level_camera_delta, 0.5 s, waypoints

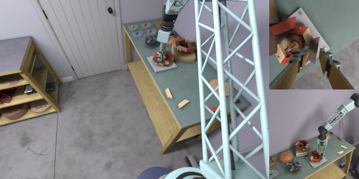R 220 667 877, 0 100 1, -44 1 -90, 34. Base. Camera 795, 0 79 62, 100 0 0

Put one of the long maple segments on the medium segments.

R557486329500444501506 B500500500
